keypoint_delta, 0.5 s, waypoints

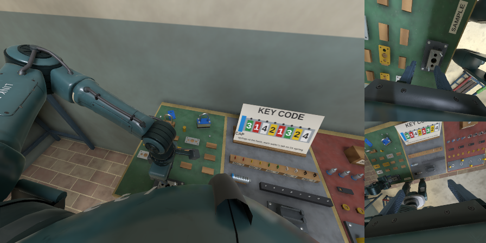R 312 39 159, 0 100 0, 97 0 -24, 110. L -51 479 197, 0 100 1, -25 1 -97, 46. Base. Head 14 48. Camera 1410, 0 74 67, 100 0 0

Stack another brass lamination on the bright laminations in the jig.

R500500500 L512529636501500499500500499 B500500500 E500500
